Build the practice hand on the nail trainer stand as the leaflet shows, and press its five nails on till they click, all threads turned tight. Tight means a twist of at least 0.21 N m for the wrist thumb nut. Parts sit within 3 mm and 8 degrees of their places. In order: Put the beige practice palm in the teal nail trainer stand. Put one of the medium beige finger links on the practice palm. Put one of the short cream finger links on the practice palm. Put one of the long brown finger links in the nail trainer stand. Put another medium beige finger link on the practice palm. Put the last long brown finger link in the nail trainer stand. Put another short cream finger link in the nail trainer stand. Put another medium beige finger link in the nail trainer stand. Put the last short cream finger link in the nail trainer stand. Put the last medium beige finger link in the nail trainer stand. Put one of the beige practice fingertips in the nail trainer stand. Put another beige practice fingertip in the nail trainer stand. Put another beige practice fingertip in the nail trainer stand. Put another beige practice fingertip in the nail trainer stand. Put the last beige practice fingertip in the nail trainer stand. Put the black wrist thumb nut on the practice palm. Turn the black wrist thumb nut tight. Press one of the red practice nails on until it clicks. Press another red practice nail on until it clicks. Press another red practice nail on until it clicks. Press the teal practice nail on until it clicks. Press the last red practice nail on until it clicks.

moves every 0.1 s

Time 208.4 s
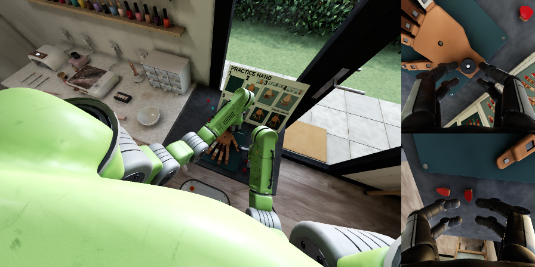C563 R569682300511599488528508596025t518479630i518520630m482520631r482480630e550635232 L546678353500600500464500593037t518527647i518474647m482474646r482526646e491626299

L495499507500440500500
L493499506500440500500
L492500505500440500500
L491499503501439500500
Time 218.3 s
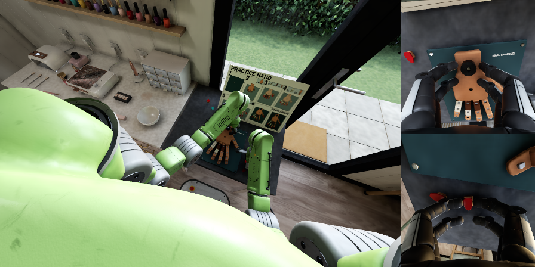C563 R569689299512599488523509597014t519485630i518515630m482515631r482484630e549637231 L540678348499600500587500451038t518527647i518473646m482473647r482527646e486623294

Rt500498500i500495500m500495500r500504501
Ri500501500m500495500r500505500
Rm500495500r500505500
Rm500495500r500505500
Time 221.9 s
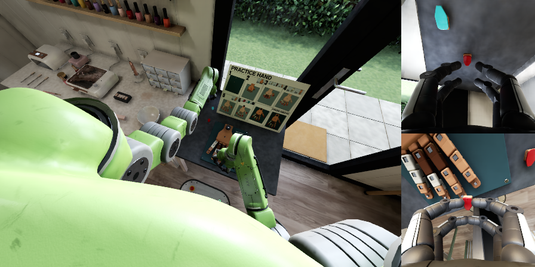C563 R525675294486599495575508434011t519487630i518513631m482505631r482493631e551622222 L513680415503595532401500510025t518520647i518480647m482480647r482520646e482616324

R493505496500462501500 L500499499500500500500
R496511497500476501500
R498514499500488501500 L500499499
R499510499500496500500
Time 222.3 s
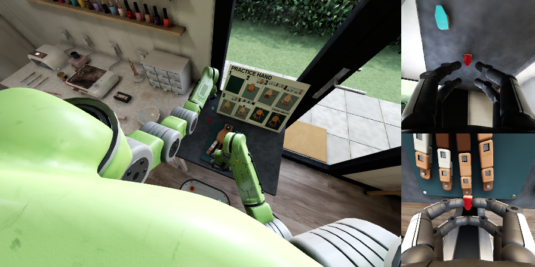C563 R524679293488599490594508467011t519487630i518513631m482505631r482493631e550622225 L513681415503595532400500510025t518520647i518480647m482480647r482520646e482616324

R500503499
R500500499501500500500
R500500499
hold
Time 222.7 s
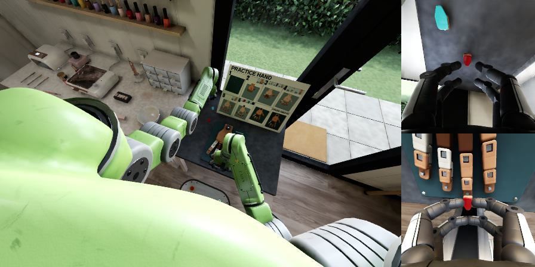C563 R523680293488599490594508468011t519487630i518513631m482505631r482493631e550622224 L513681415503595532401500510025t518520647i518480647m482480647r482520646e482616324

hold
R500502501502500500500
R499504502503499501500
R499504502503500501500
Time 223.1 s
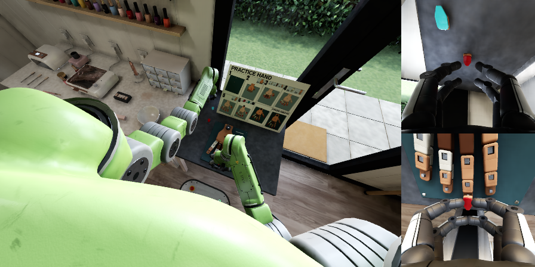C563 R523681294487599493595510469011t519487630i518513631m482505631r482493631e551623224 L513681415503595532401500510025t518520647i518480647m482480647r482520646e482616324

R501503501
R501502500e500498501
R500501500e499497502
R499501499
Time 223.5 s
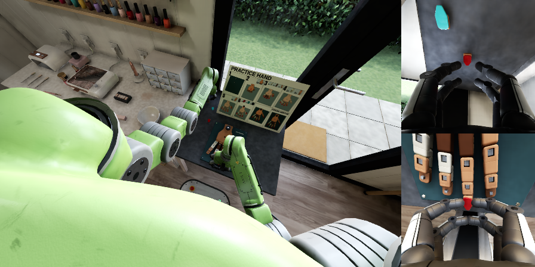C563 R523683294487599493594510468011t519487630i518513631m482505631r482493631e551623223 L513681415503595532401500510025t518520647i518480647m482480647r482520646e482616324

R499501499
R499501499
R500501499
hold
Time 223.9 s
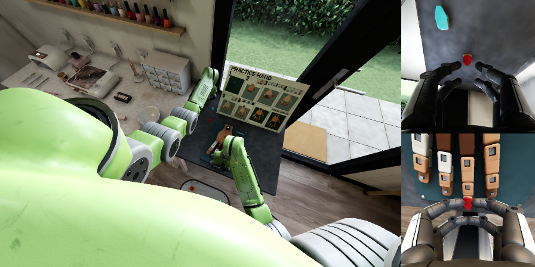C563 R523684294487599494594510468011t519487630i518513631m482505631r482493631e551623223 L513681415503595532401500510025t518520647i518480647m482480647r482520646e482616324

hold
hold
R500500499499497501500t500512492i500481488m500481486r500519487
R501501499499495502500t500516490i500477484m500477482r500523482
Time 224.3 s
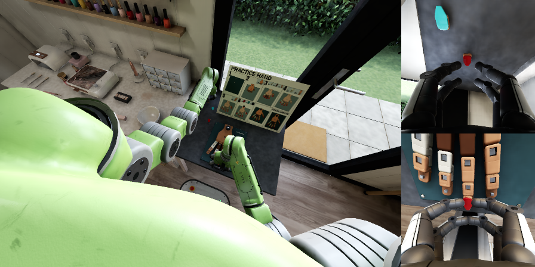C563 R523684294486599492595511471011t519487630i518513631m482505631r482493631e551623224 L513681415503595532401500510025t518520647i518480647m482480647r482520646e482616324

R501502500r500524482
R500503499500498500500t500516489i500476483m500477482
R500505499
R500506499i500475483
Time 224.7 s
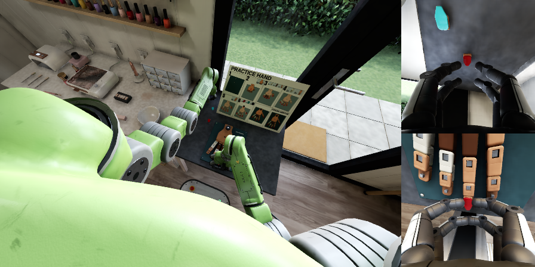C563 R524684295486599492596512473011t519487630i518514630m482504630r482494630e550623224 L513681415503595532401500510025t518520647i518480647m482480647r482520646e482616324

R500507499
R500508499
hold
hold
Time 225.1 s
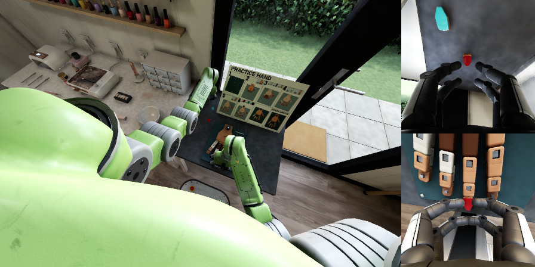C563 R524684295486599493596512473011t519487629i518514630m482504630r482494630e551624225 L513681416503595532401500510025t518520647i518480647m482480647r482520646e482616325

R500503498
R500500498t500512494i500480489m500482487r500519488
R500499498t500504498i500493496m500493496r500507496
Rt500499500i500500499m500500501r500500501
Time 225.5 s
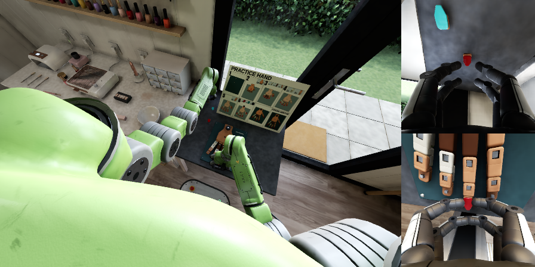C563 R524684294486599492596511473011t519487630i518514631m482505631r482494630e550623224 L513681415503595532401500510025t518520647i518480647m482480647r482520646e482616324

Ri500501500m500501500r500499500
Rt500498499i500502500m500501499r500499499
Rt500497500i500503500m500502499r500498499
Rt500494500i500506500m500506499r500494499
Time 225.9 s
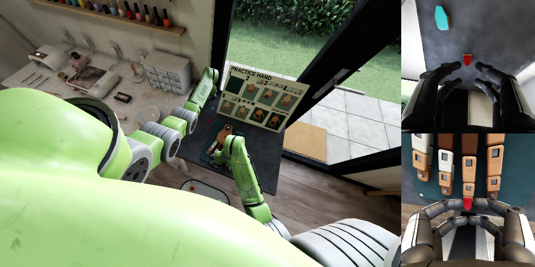C563 R524684294486599492596511473016t519484629i518516631m482507631r482491630e550623224 L513681415503595532401500510025t518520647i518480647m482480647r482520646e482616324

Rt500495501i500505500m500512500r500490500
Rt500498501i500502500
Ri500499500
hold
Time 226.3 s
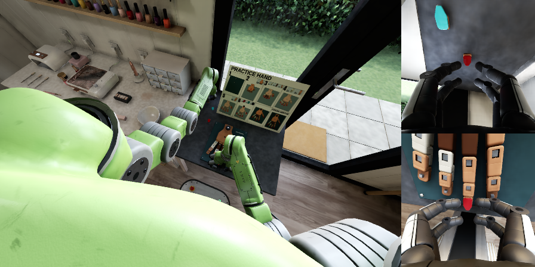C563 R524684294486599492596511473022t519481630i518519631m482518631r482482631e550623224 L513681415503595532401500510025t518520647i518480647m482480647r482520646e482616324

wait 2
R500499499
R500498499
R500496499
R500494499
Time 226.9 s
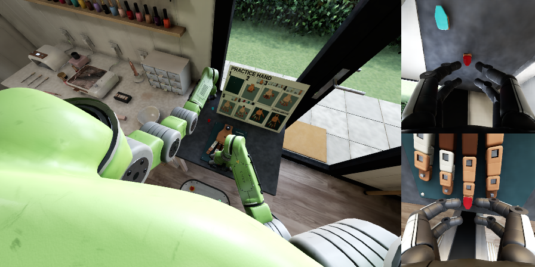C563 R524683294486599492596511473021t519481630i518518631m482519631r482482631e550623224 L513681415503595532401500510025t518520647i518480647m482480647r482520646e482616324

hold
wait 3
Lm500499500
Lt500508502i500492502m500492502r500508502
Lt500522505i500475505m500475505r500525505
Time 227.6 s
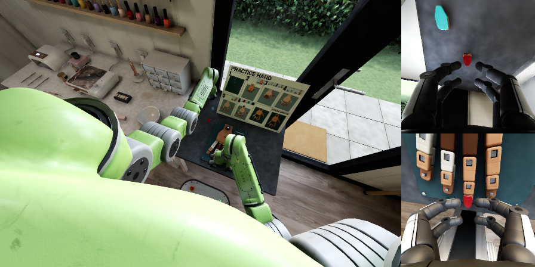C563 R524682294486599492596511473021t519481630i518518631m482519631r482482631e550623224 L513681415503595532401500510028t518522647i518478647m482478647r482522647e482616324

Lt500538503i500459502m500458502r500540503
Lt500542498i500457497m500456497r500542498
Li500470495m500470495r500530495
Lt500517496r500516496
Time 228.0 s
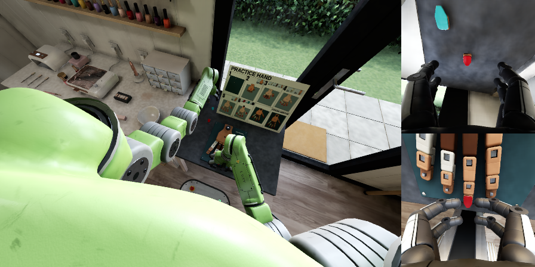C563 R524682294486599492596511473021t519481630i518518631m482519631r482482631e550623224 L513681415503595532401500510120t518568649i518432648m482431648r482567649e482616324

hold
hold
R502488501500501500500 L500495502m500499500
R506478504500502500500 L501493505t500499500i500499500
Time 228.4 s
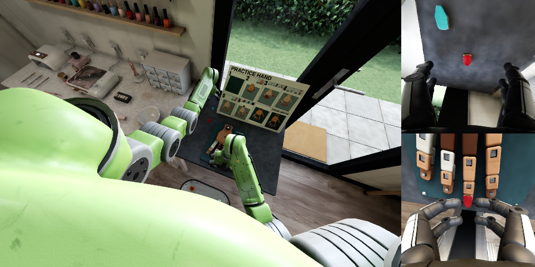C563 R524681294486599492596511473021t519481630i518518631m482519631r482482631e550622224 L513681416503595532401500510126t518575647i518427647m482426647r482574647e482616324

R518476512501504499500 L501496502
R532482520501506498500t500498501i500502500m500502500r500498500 L500503496t500496500i500503500m500503500r500498500
R543486528501508497500 L500504495t500496501i500506502m500506502r500495502
R549489532501510496500r500498500 Lt500488503i500518505m500518505r500482505
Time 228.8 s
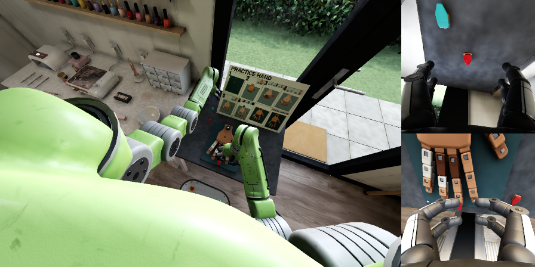C563 R536673302487599494593510465024t519480631i518520631m482520631r482481631e549619229 L514681416503595532401500510126t518571647i518429647m482429647r482571647e482615325

R552491534502511495500 Lt500497499i500503499m500503499r500497499
R553491534502511495500 L500499499t500496499i500502498m500502498r500498498
R553491534502510495500 Lt500495498i500501497m500501497r500499497
R552491534502510495500 Lt500495501i500507501m500507501r500493501
